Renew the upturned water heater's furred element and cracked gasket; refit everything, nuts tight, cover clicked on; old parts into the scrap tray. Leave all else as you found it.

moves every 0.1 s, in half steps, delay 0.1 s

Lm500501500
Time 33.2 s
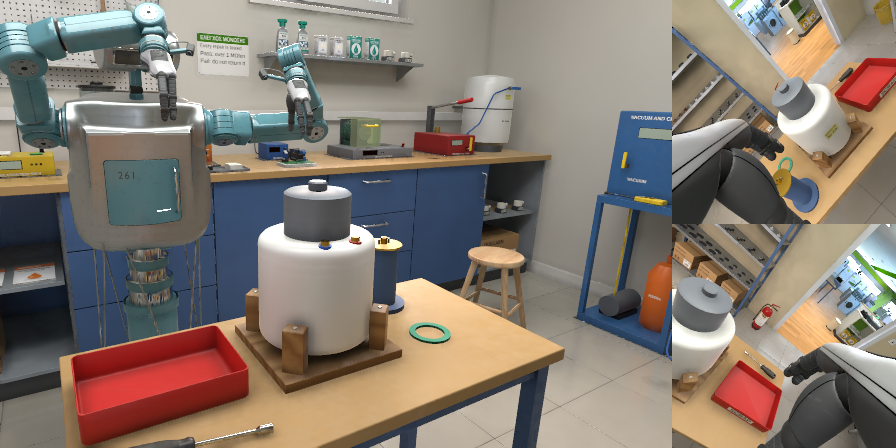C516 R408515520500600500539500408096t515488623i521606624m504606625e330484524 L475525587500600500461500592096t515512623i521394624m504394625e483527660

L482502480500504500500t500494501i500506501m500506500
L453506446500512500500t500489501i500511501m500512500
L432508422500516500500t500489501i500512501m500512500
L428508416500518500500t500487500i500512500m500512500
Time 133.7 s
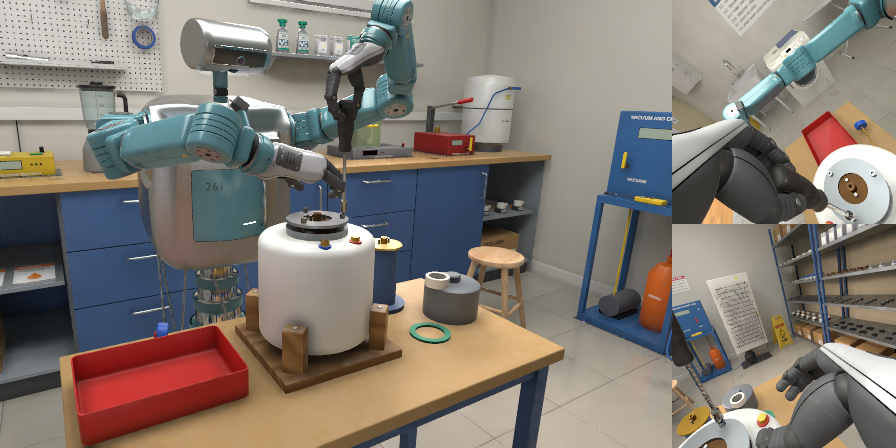C516 R492542459521557579597500475046t515517624i522578625m504577625e403529469 L506511494501600500577500563022t516472624i521436625m505435625e539501565

L500504500
L500506500
L500506500500496500500
L500506500500478500500e508494519
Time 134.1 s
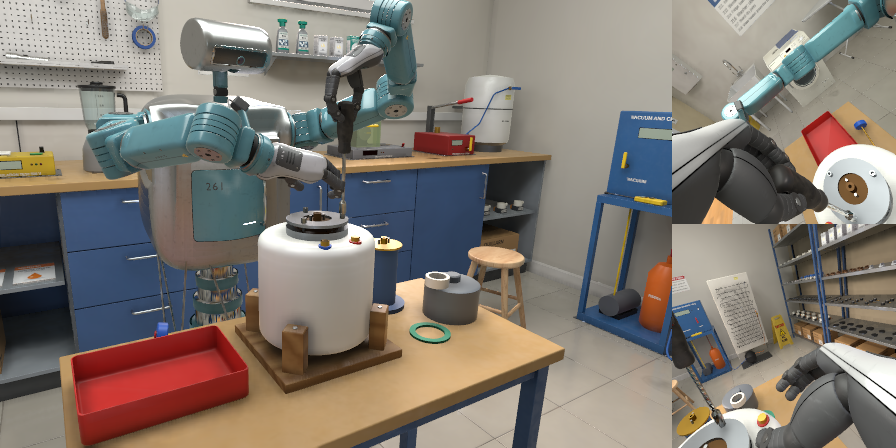C516 R492542459521557579597500475046t515517624i522578625m504577625e403529469 L505512494501600500577500563022t516472624i521436625m505435625e539502565

L502506498500460500500
L502506498500442500500
L502506498500430500500
L502506498500424500500e501472536
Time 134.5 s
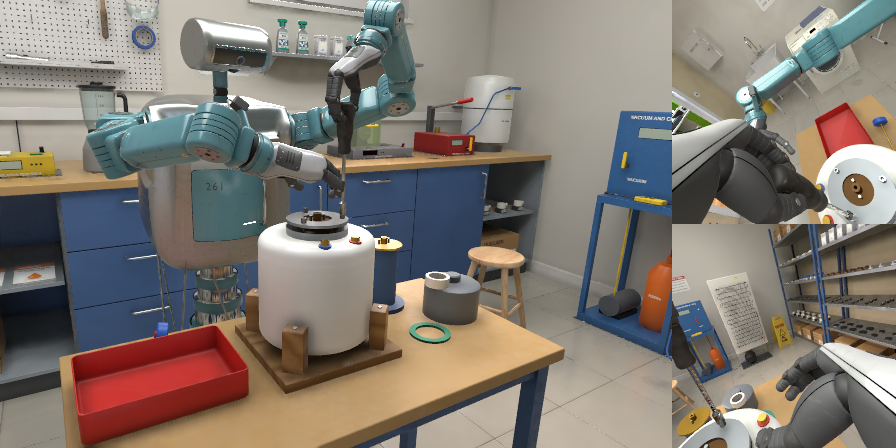C516 R492542459521557579597500475046t515517624i522578625m504577625e403529469 L505512494501600500559500581022t516472624i521436625m505435625e541500570

L500500500500428500500
L500498500500456500500
L500498500500482500500t509469488m500513495
hold
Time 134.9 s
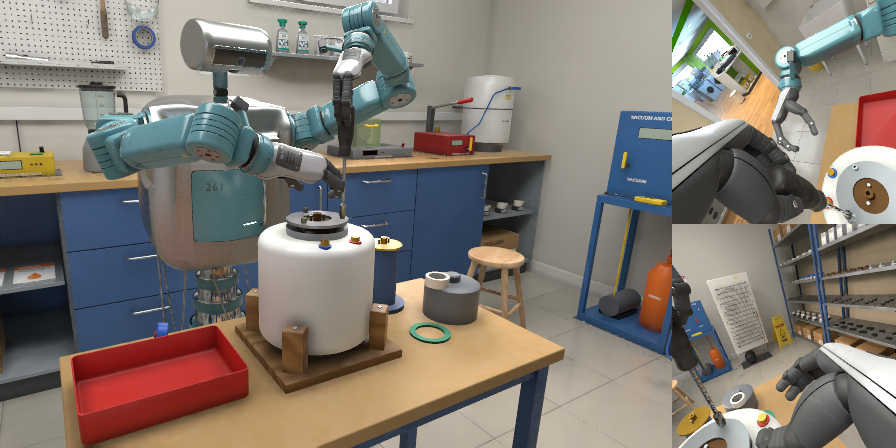C516 R492542459521557579597500475046t515517624i522578625m504577625e403529469 L505513494501600501517499599022t511472624i522437625m505433625e541495575

L500498500t512469488i498519493
hold
L500502500t514456477i498528487m500519492
L500506500t515450470i499532483m500521490
L500510500t508472490i499517494m500511496
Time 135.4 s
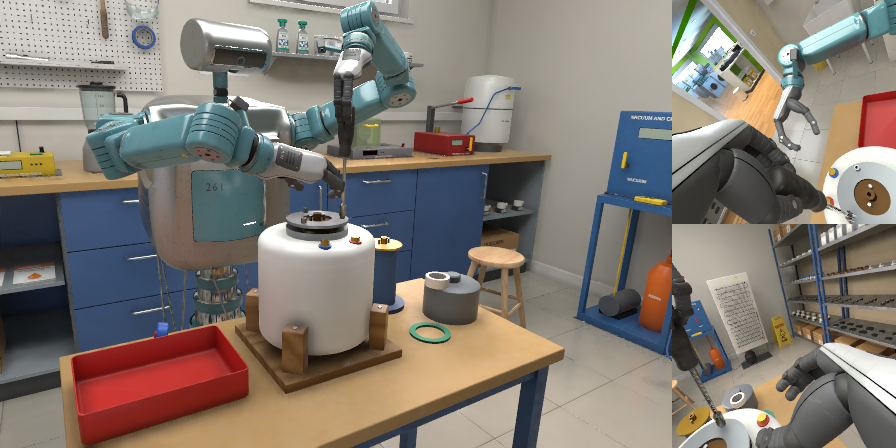C516 R492542459521557579597500475046t515517624i522578625m504577625e403529469 L505513494501600500515500599021t511472624i522437625m505434625e541495575

Lt500501500i499499500m500500501
Li499498500m500499500
Lt501502500i499498500m500498500
L502508500t501501500i500497500m500498500
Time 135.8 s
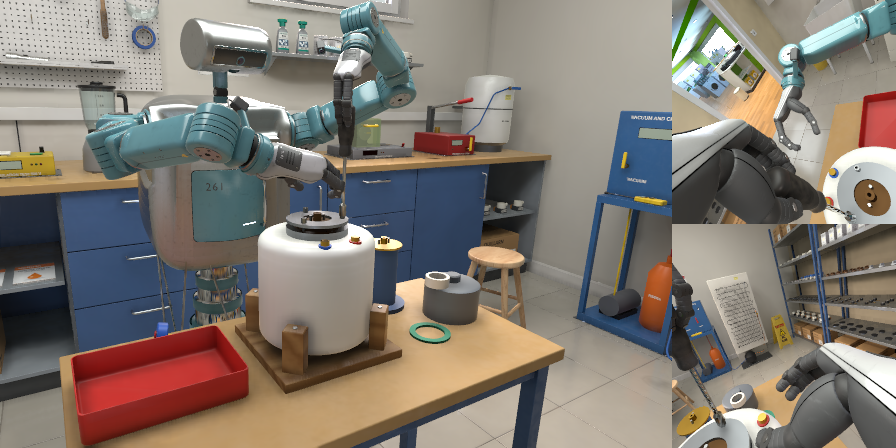C516 R492542459521557579597500475046t515517624i522578625m504577625e403529469 L505514494501600500515500599026t509475624i521436625m505432626e541495575

Lt501502500i500497500m500497500
Lt503505500i500494500m500495500
Lt504503500
Lm499499499
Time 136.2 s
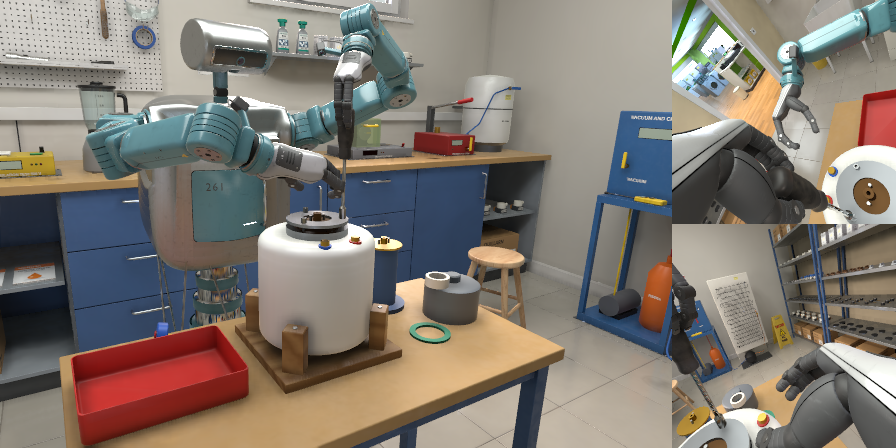C516 R492542459521557579597500475046t515517624i522578625m504577625e403529469 L505515494501600501515499599033t511478624i521431625m505428626e541495575

Lm499501500
L504500500502500518500t502499501
L510502499507502548500m500501500
L516506500509502571500
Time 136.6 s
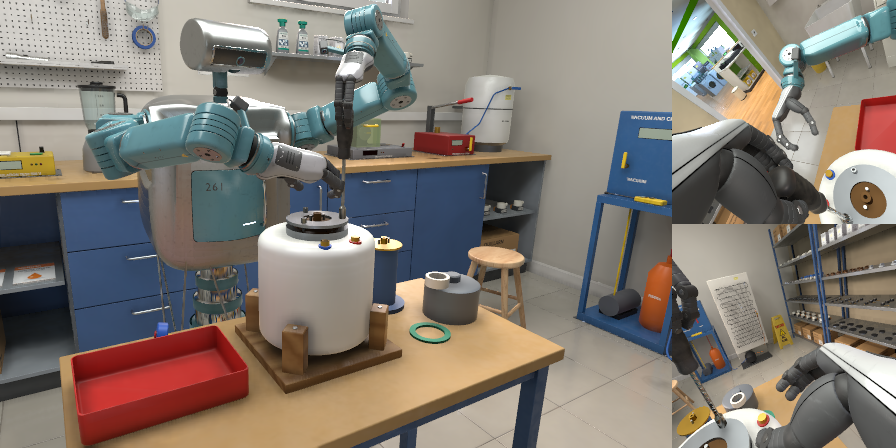C516 R492542459521557579597500475046t515517624i522578625m504577625e403529469 L505514494492600502515499599035t514478624i521429625m504428626e542496575

L518506500510502579500
L514504501508502562500t500494500i500504500m500505500e518550504
L506502499503500530500e508522503
L498500500501500508500t500494499m500505500
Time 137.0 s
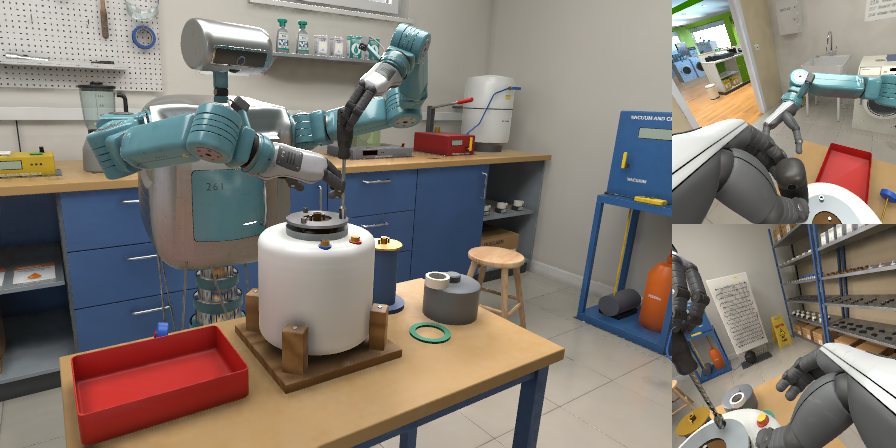C516 R492542459521557579597500475046t515517624i522578625m504577625e403529469 L507515494447584509517500599030t515475625i521430625m504431625e547508576

Lt500499500i500504500
Lt501488497i500506499m500504499
Lt503467488i500519494m500510496
Lt507450472i499530486m501517492
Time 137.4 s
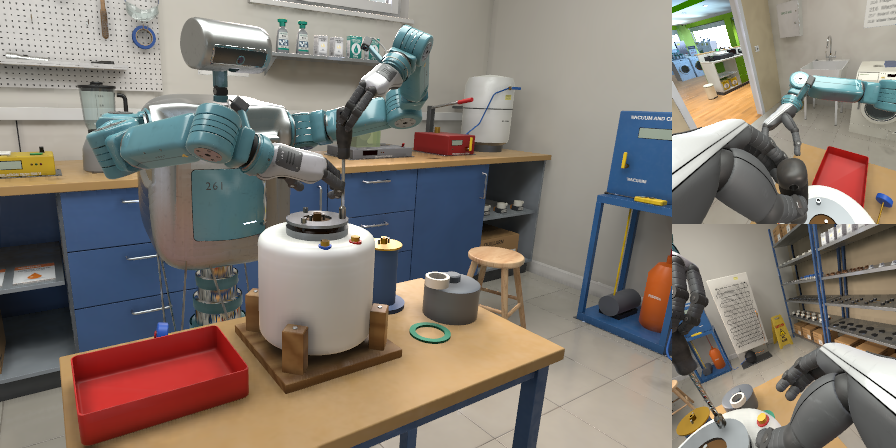C516 R492542459521557579597500475046t515517624i522578625m504577625e403529469 L507515494446584509517500599025t515473625i521433625m504433625e547509576

Lt508449468i499534483m501519491
L500498500t508449468i498536482m501520491
L500492500500498500500t508450469m501521491
L500490502500482500500
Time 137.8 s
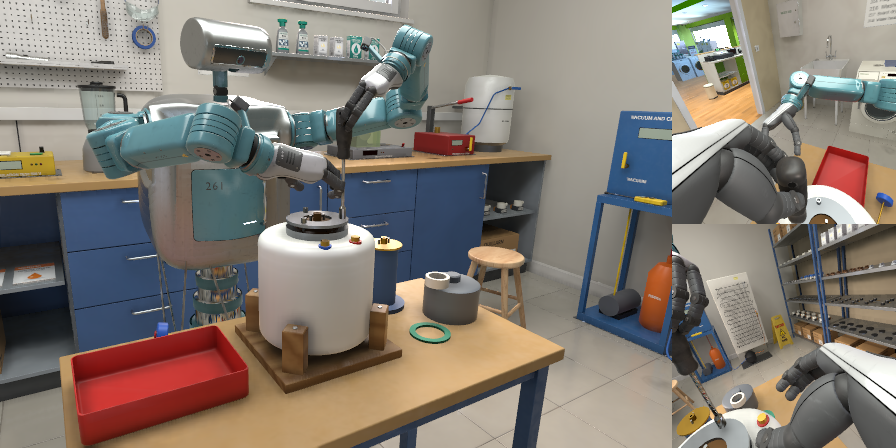C516 R492542459521557579597500475046t515517624i522578625m504577625e403529469 L507515494446584509516500599021t515470624i521433625m504433625e547509576

L500494504500456500500
L501498508500436500500e508476562
L499498508498428500500
L496500504498426500500t512451469m499523489
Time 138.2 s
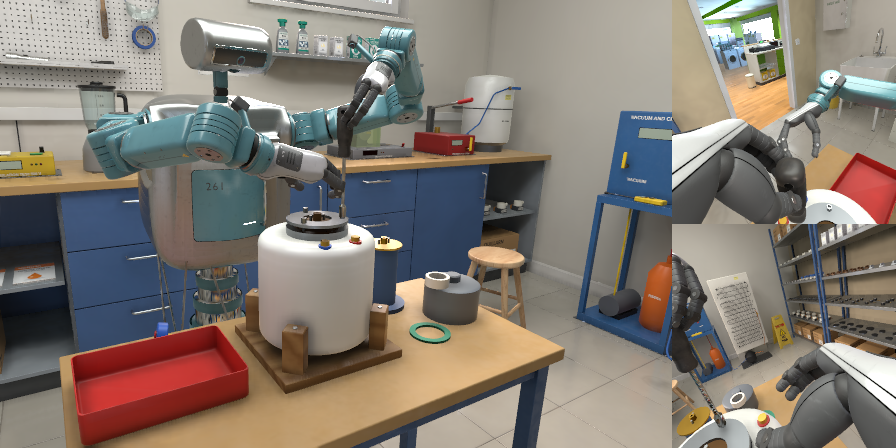C516 R492542459521557579597500475046t515517624i522578625m504577625e403529469 L507514495447584491483499599021t510468623i522433625m506431626e548506584

L496500502498424500500t516453470m499525487
L498502502498424500500
L498502502498424500500
L498500502496440500500t517453470i498537481m501525488e479458490
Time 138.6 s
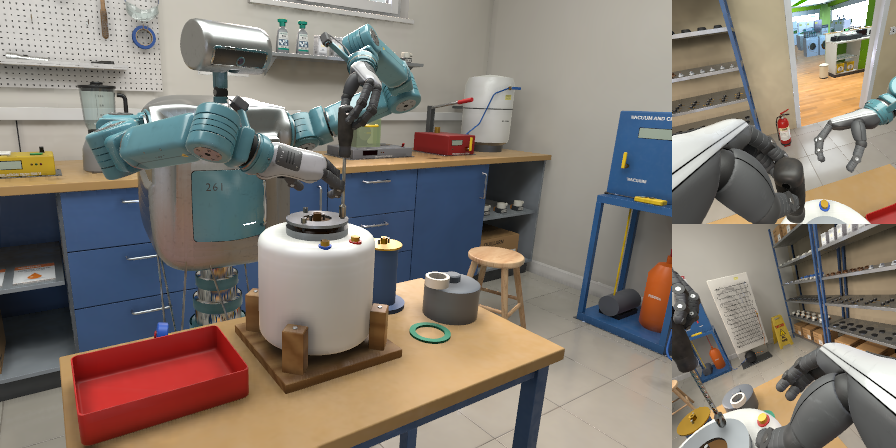C516 R492542459521557579597500475046t515517624i522578625m504577625e403529469 L506514495458584466436499576021t511468623i521433626m503432626e547499590

L498498502498468500500m501523490
L500498502
Lt510450469m504520491
hold
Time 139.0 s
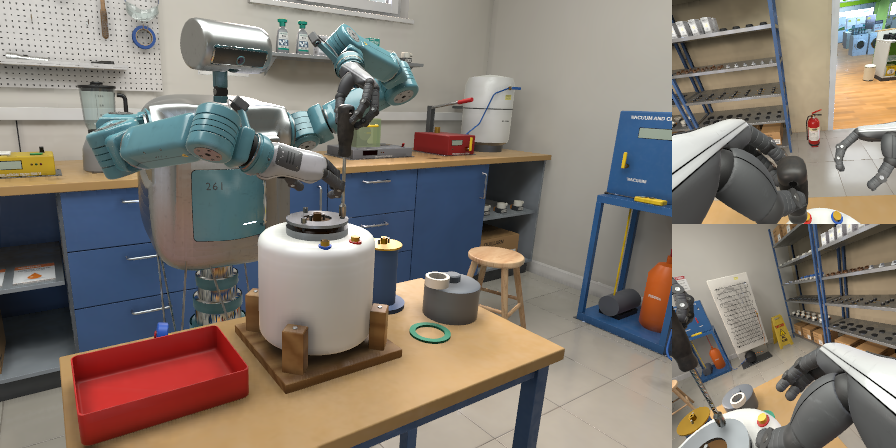C516 R492542459521557579597500475046t515517624i522578625m504577625e403529469 L507514495467584457421501561021t516470624i522433625m501435625e544493589

Lt506460480i498529487m503515494
Lt501485496i498511497m500506498
Lt499500500i498499500m498500500
Lt499501500i496498500m498499500
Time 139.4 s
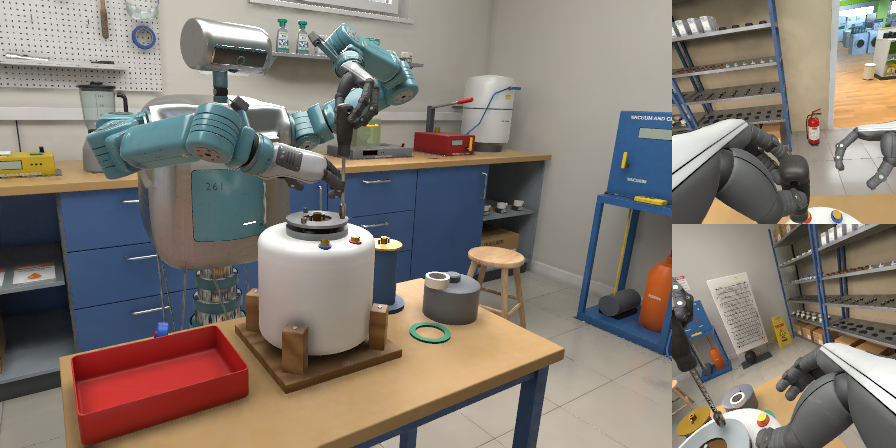C516 R492542459521557579597500475046t515517624i522578625m504577625e403529469 L506514495467584457421500561022t517471624i525433626m503435625e544493589

Lt500501499i498498500m499497500
Lt500501500i499498500m499497500
Lt500506500i499495500m499494500
Lt499508500i499495499m501495500
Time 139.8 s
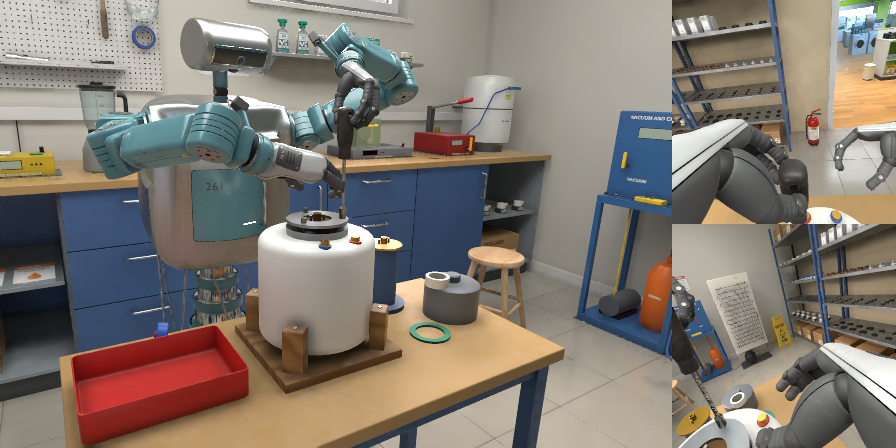C516 R492542459521557579597500475046t515517624i522578625m504577625e403529469 L506514495466584457421500562028t516473624i522429626m501432625e544493589

Lt499505500i499497499m502498500
Li500501500m503500500
L500500500504504496500t500499500i500503500
L497500494522520476500t500499500
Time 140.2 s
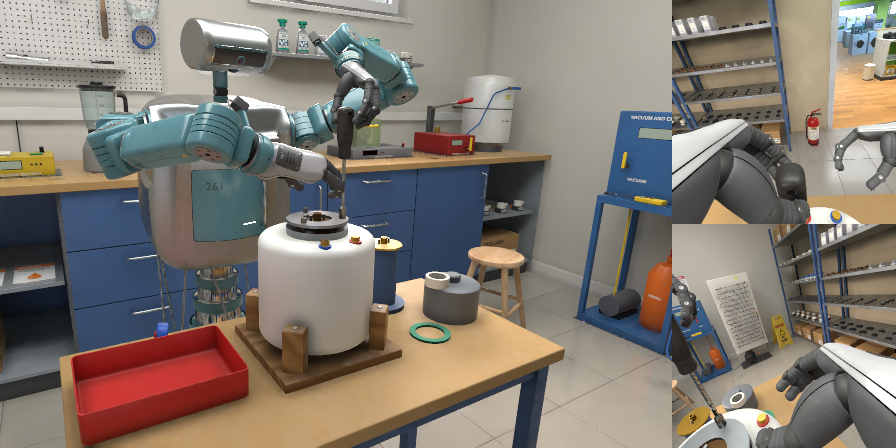C516 R492542459521557579597500475046t515517624i522578625m504577625e403529469 L507514495467584457421500562037t515479624i521426625m503428625e544493589

L493500491542538456500i500502500
L491502487551548445500
L491504489549546445500t500498500i500502500m500503500e450458436
L493502495533530465500t500496500i500505500m500505500
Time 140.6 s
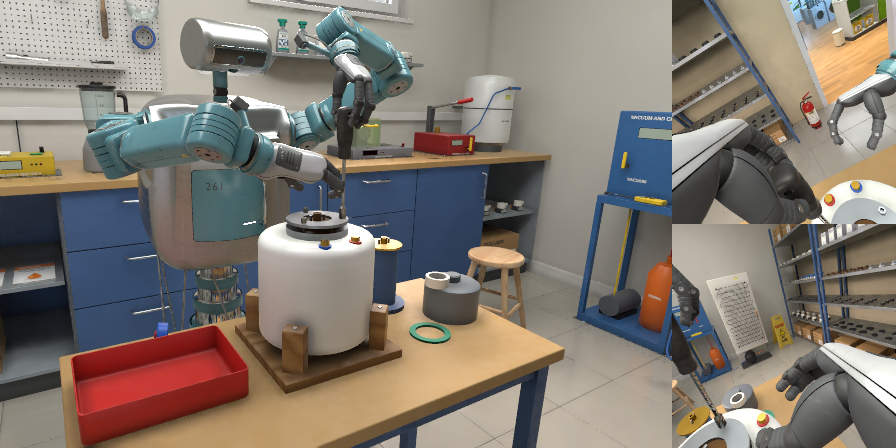C516 R492542459521557579597500475046t515517624i522578625m504577625e403529469 L506515494489599490441502581035t516478624i521429625m504428625e538488580

L498500500i500505500
L502500502502502498500t499496500i500505500m500505500
Lt499496500i500505500m500505500
Lt500501500i500500499m500505500
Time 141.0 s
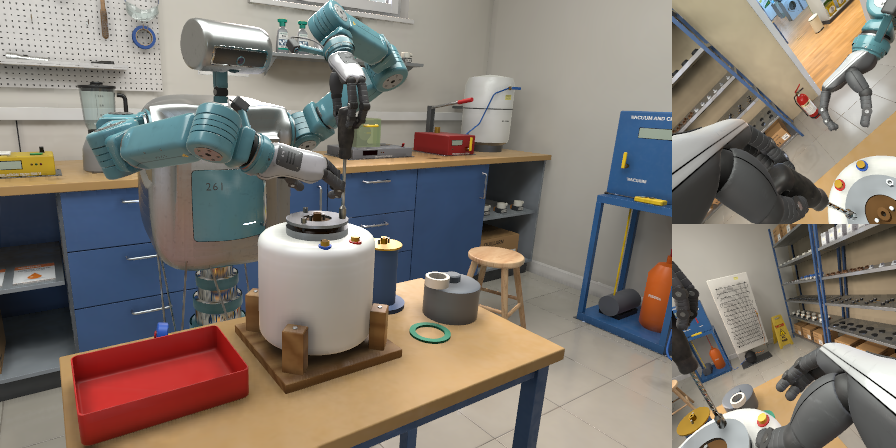C516 R492542459521557579597500475046t515517624i522578625m504577625e403529469 L506515494500600501449499586026t515475624i521433626m504434625e533484575

Lt500494499i500504499m500501499
Lt502481495i499511497m501504498
Lt503469489i499519494m501508496
Lt503467487i499521492m501510496
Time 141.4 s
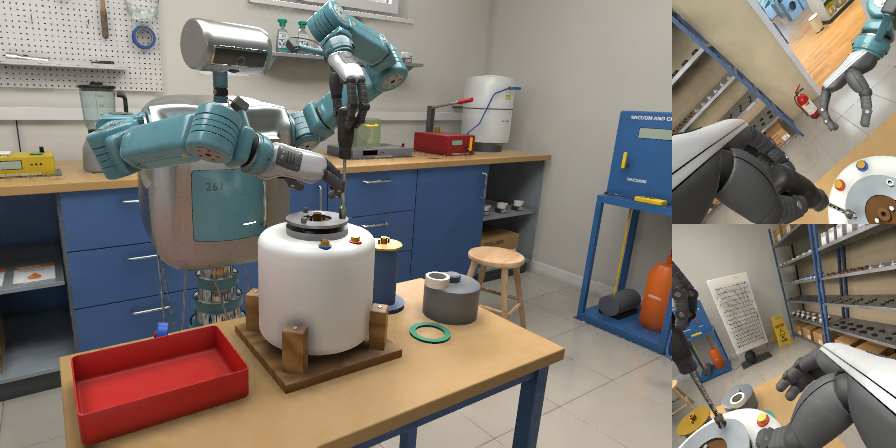C516 R492542459521557579597500475046t515517624i522578625m504577625e403529469 L506515494500600500449500586024t515473624i521435625m504435625e533484575

L500498500i499522491m500512495
L500492500t503471490i499520493m500511496
L498484500t502478493i499516495m500509497
L498480500
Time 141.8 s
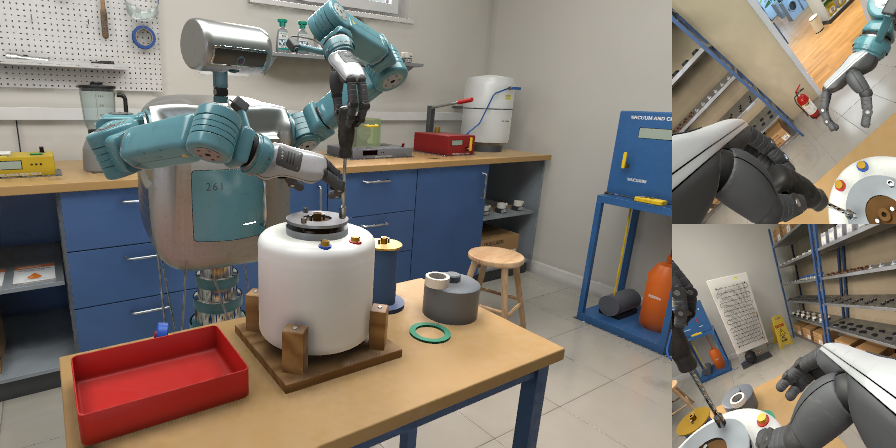C516 R492542459521557579597500475046t515517624i522578625m504577625e403529469 L506514494500600500449500586022t515473624i521435625m504435625e533484575

L500480500
L500486500t503475492
Lt503472490i499519493m501510496
Lt503469488i499521492m501511495
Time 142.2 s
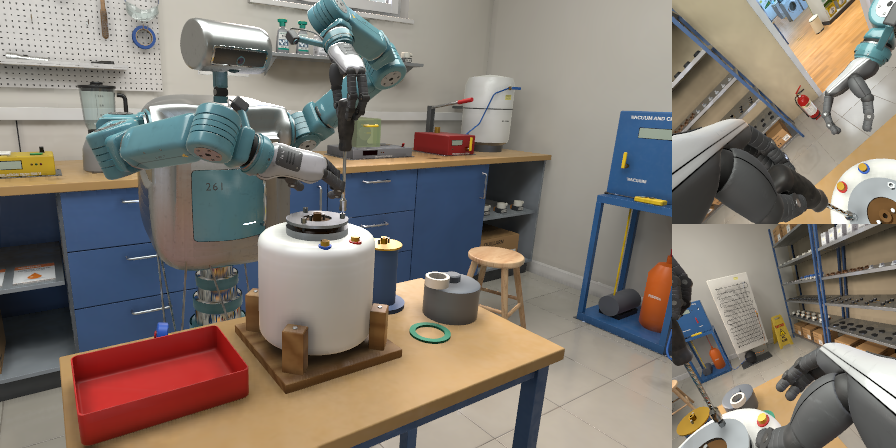C516 R492542459521557579597500475046t515517624i522578625m504577625e403529469 L506511494500600500449500586023t515473624i521435625m504435625e532483574

Lt504468487i499522491
Lm500512495
L493498495500518500500
L479496486500552500500
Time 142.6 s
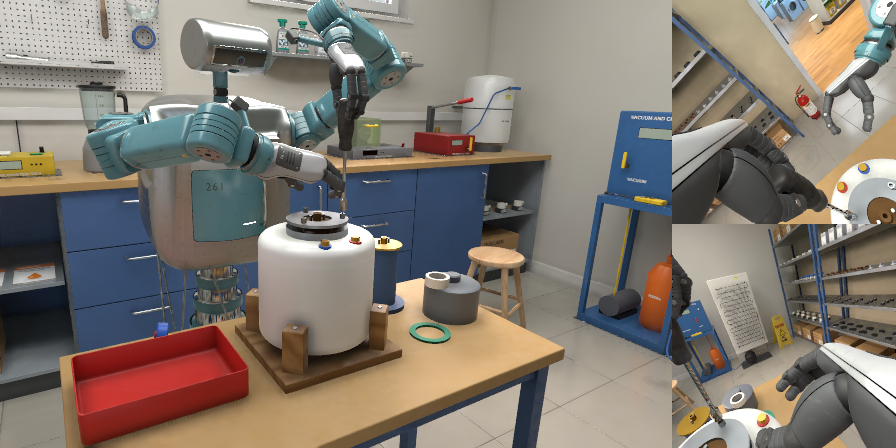C516 R492542459521557579597500475046t515517624i522578625m504577625e403529469 L506511494500600500450500587022t515473624i520435625m504435625e532483574

L468494481500578500500
L464492479498586500500e515530485
R494496501488490499500 L462492478498586500500e508528475
R484486502468472499500 L462492478498586500500
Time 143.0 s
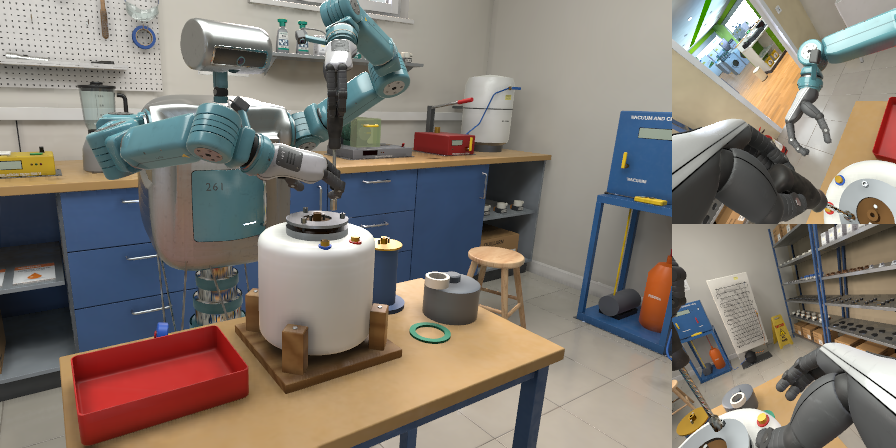C516 R492543459520558579597499476046t515517624i522578625m504577625e403529469 L499509490500600500502500600022t515473624i520435625m504436625e535488572

R478480504453460496500 L462494478500586500500
R474480506447454497500 L464494479500586500500
R473480507447454495500 L462494478500586500500
R471480507447454493500 L464494477498586498500
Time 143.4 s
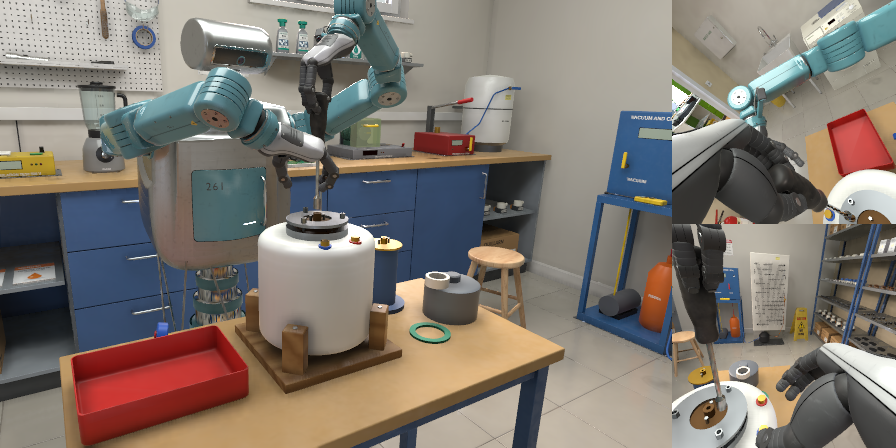C516 R487540459501581558600495505046t515517624i522578625m504577625e410520473 L491508486500600500560500580022t515472624i520435625m504436625e533495562

R469482507449454491500 L470496483498568498500e452504442
R469482507451454487500 L485498491500534500500e471496473
R469482509452454480500e446486479 L496498498500510500500
R467482509455454474500e437492474
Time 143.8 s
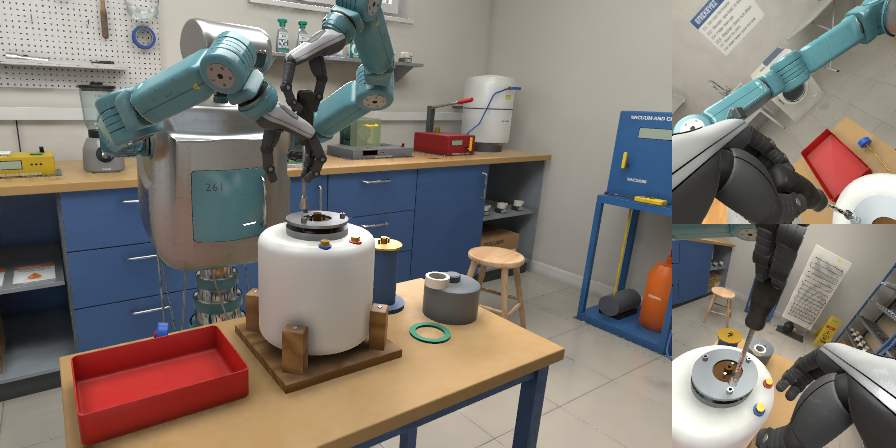C516 R480536459495597523592496540046t515517624i522578625m504577625e407515472 L486507483500600499586500551022t515472624i520435625m504436625e525496550

R465484507459454470500e433502474
R464486505461454468500
R467486507463456465500
R471486509466456463500 Lt502468487m501511496
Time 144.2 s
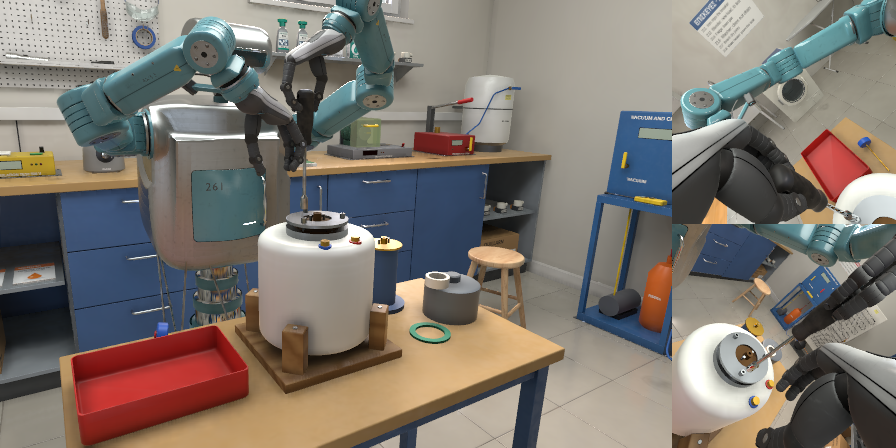C516 R474533460514599492572495569046t515517624i522578625m504577625e393514467 L486507483500600499586500550022t515472624i520435625m504436625e524496550

R475484512470454459500
R481484514472454456500
R485482515478454454500
R492482519482454454500e467538495
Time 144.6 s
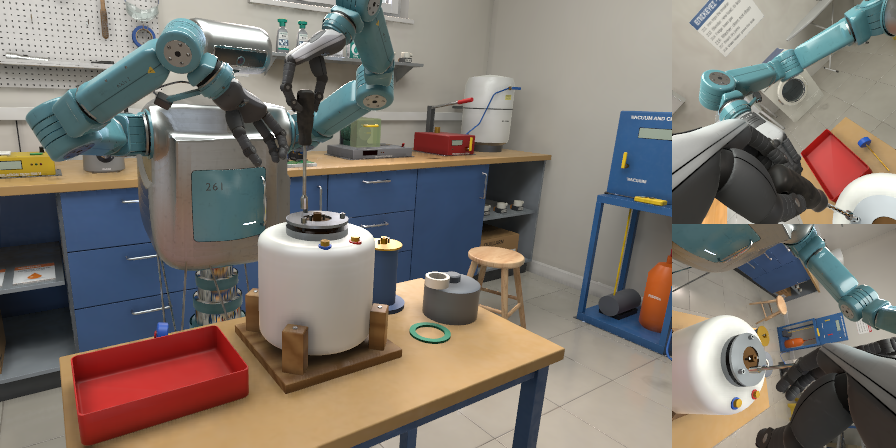C516 R470529462547586481544496590046t515517624i522578625m504577625e382520464 L486507483500600499586500551022t514472624i520435625m504435625e525496550

R496484520485454451500e478540496
R498484520491454449500e488544497
R500484518495454448500e500552500
R500484516499454448500e514550503
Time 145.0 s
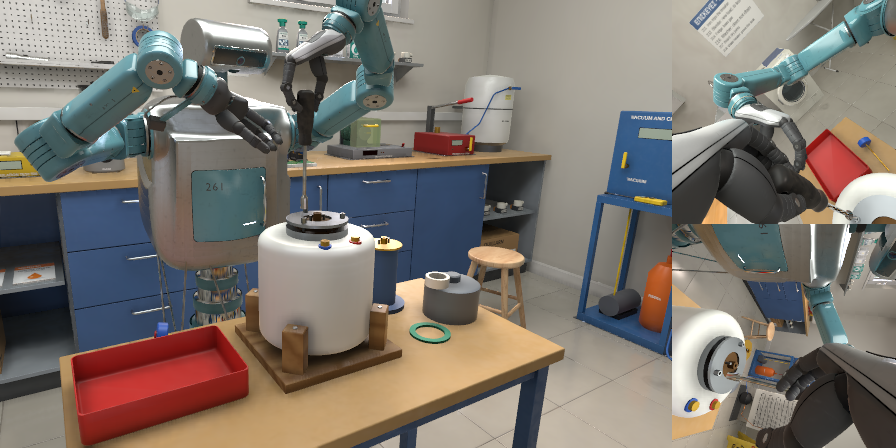C516 R470525467579561494510496599046t515517624i522578625m504577625e376529463 L486507483500600499586500551022t514472624i520435625m504435625e525496550

R502484516503454447500
R504484518507454447500
R506486518511452449500
R508486517511452449500
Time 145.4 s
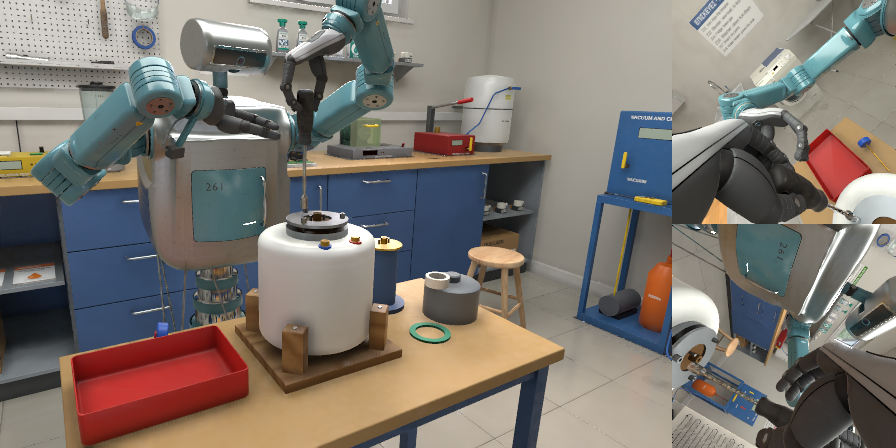C516 R471520472593527525475497597046t515517624i522578625m504577625e381540465 L486507483500600499586500551022t514472624i520435625m504435625e524496550

R505488514508464459500
R503494508504482480500
R500498502
hold
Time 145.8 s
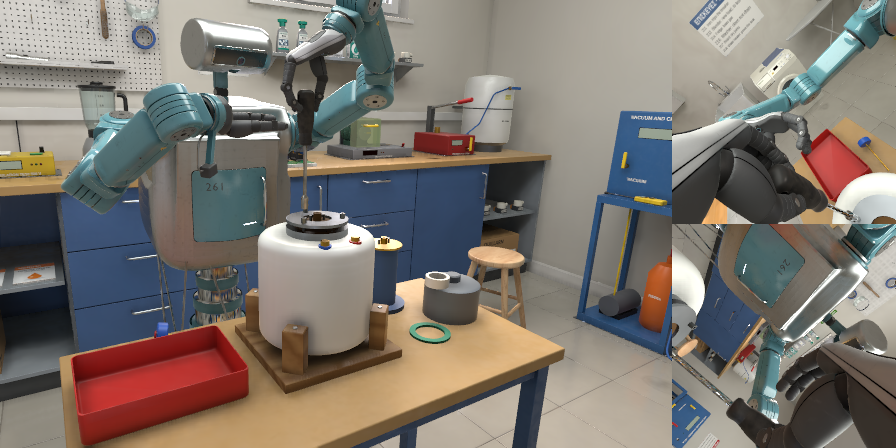C516 R472517475589504546454500589046t515517624i522578625m504577625e392544467 L486507483500600499586500551022t514472624i520435625m504435625e524496550

Lt504468487
R504500502
R517500510
R532502519
R540502522
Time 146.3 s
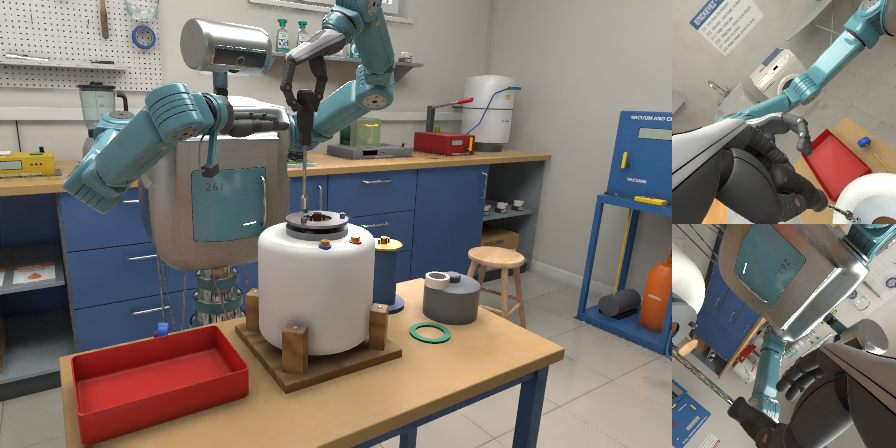C516 R473517475589504545454500589046t515517624i522578625m504577625e393544467 L486507483500600499586500551022t514472624i520435625m504435625e524496550

R542502524
R542502524
R540504522
R525502514
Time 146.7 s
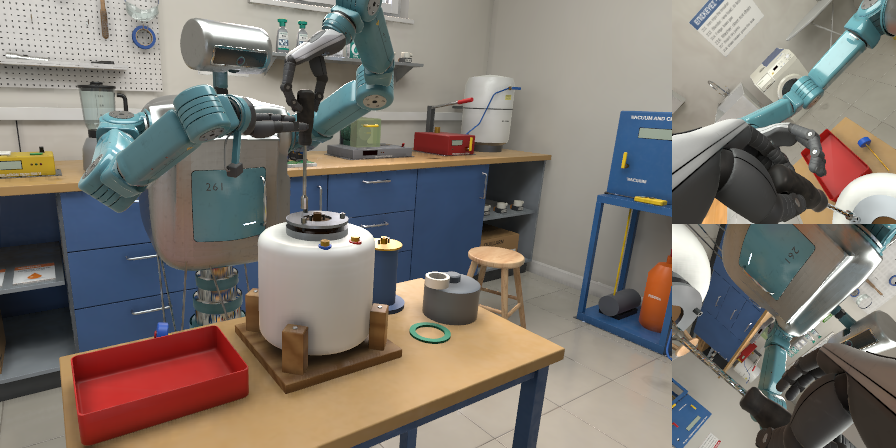C516 R482517480589504546454500589046t515517624i522578625m504577625e400544469 L486507483500600499586500551022t514472624i520435625m504435625e524496550

hold
hold
Rt500504500i500497500m500497500
Rt500506500i500495500m500495500
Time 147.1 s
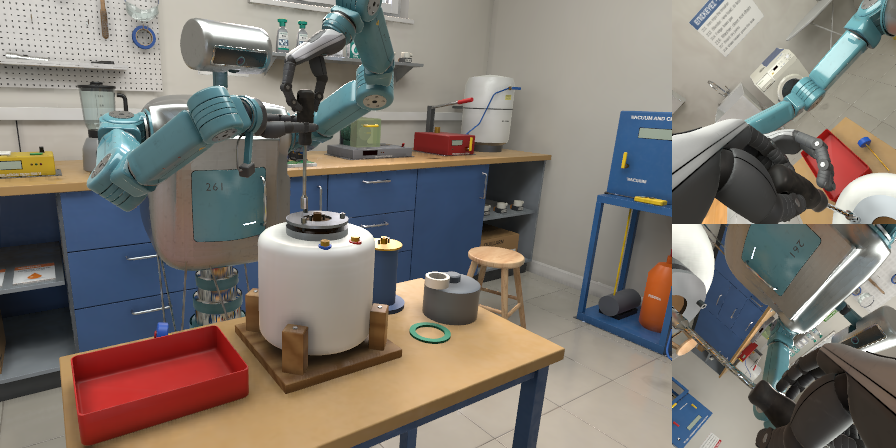C516 R485518482589504545454500589046t515517624i522578625m504577625e402543470 L486507483500600499586500551022t514472624i520435625m504435625e524496550

Rm500495500
Rt500505500i500495500m500495500
Rt500504500i500495500m500495500
Rt500504500i500495500m500495500 Lt505468487
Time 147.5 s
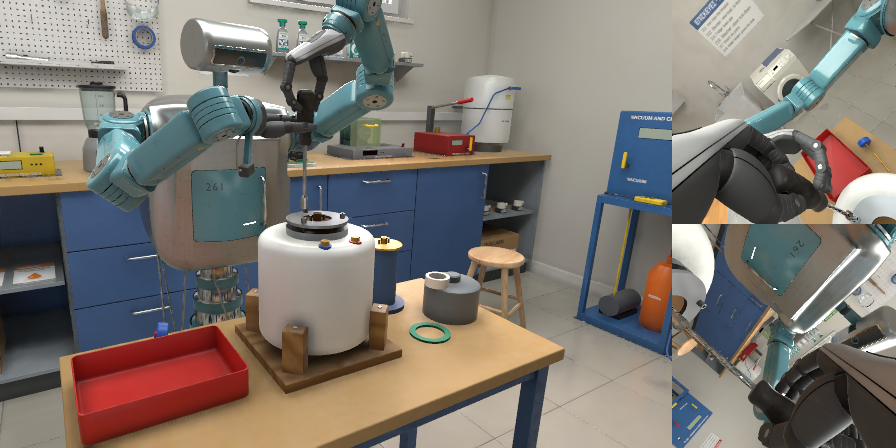C516 R485518482589504545455500589035t515522624i522573625m504572625e402544470 L486507483500600499586500551022t514472624i520435625m504435625e524496550

Rt500504500i500495500m500495500
Rt500504500i500495500m500500499
Rt500504500i500495500m500501500
Rt500501500i500499500m500498500
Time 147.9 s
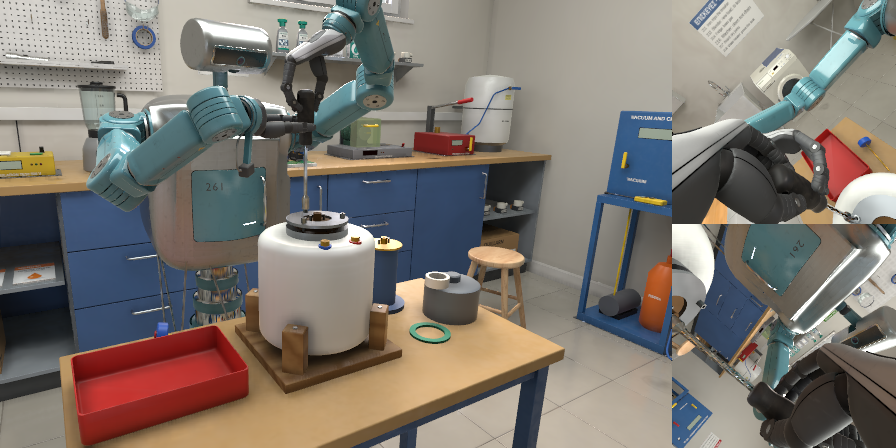C516 R485518482589504545454500589027t515526625i522567626m504569626e402544470 L486507483500600499586500551022t515472624i520435625m504435625e524496550

Rt501510497i499493498m500494499
Rt502521493i499486495m500491497
Rt503528489i499481493m500489496
hold
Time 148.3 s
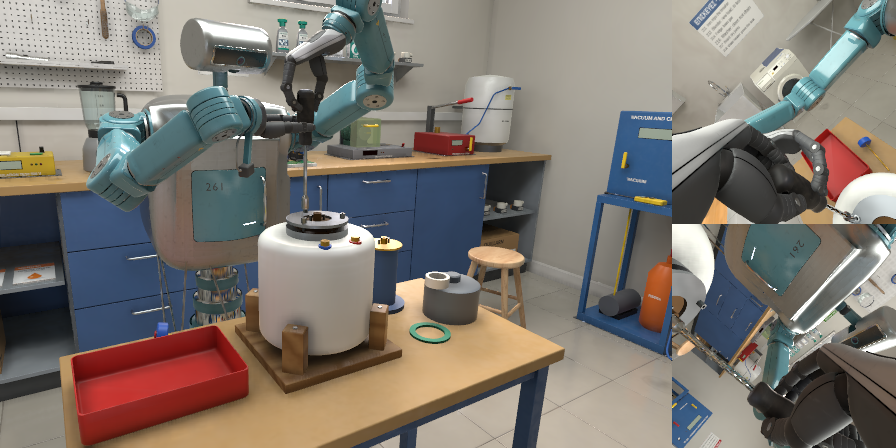C516 R485518482589504545454500589024t516528624i521565625m504569626e402544470 L486507483500600499586500551022t515472624i520435625m504435625e524496550

Rt502527490m500489496
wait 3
Lt502483495i500511497m500506498
Lt500501500i500501500m500501500
Li500499500m500499500
Lt500501500i500498500m500498500
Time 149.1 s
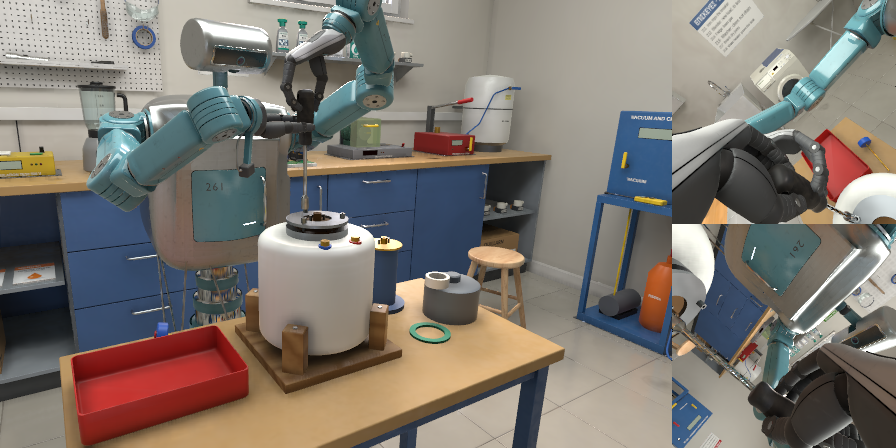C516 R485518482589504546454500589022t515529624i522565625m503568625e402544470 L486507483500600499586500551024t515473624i521435625m504435625e524496550

Lt500501500i500498500m500497500
Lt500502500i500497500m500497500
R500500500 Lt501505500i500494500m500494500
Lt501504500i500495500m500496500
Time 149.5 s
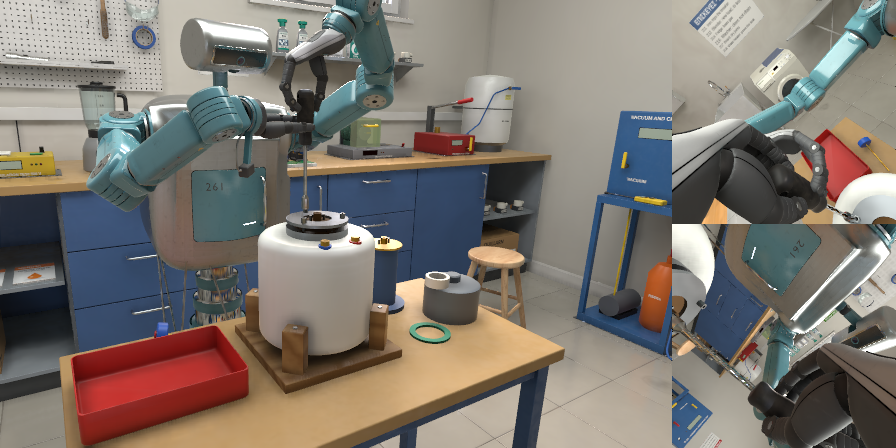C516 R485518482589504545455500589022t515529624i522565625m503568625e402544470 L486507483500600499586500551029t514476624i520432625m504432626e524496550

Li500497500
Lt500501500
L500488500t500504500i501496500m500496500
L500464500
